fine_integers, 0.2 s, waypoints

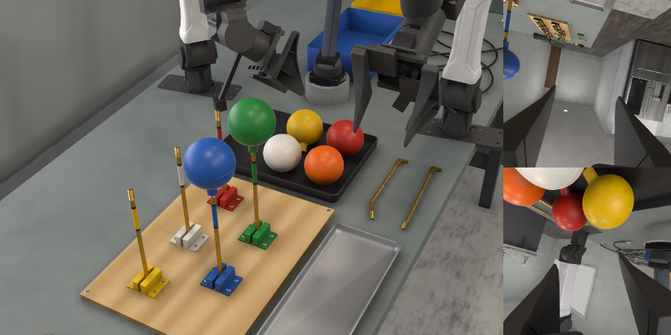R 231 -7 142, -39 71 -58, -63 -67 -40, 75. L 501 231 267, 91 -13 -40, 14 99 -1, 75. Camera 1339 393 842, -73 -32 -60, -37 93 -4
23067,-731,14200,-22438,6411,8411,7500,50119,23119,26683,1306,19810,-1037,7500

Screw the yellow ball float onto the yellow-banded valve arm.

21730,-833,12555,-23577,5335,8585,7476,50119,23114,26674,1308,19814,-1038,7475
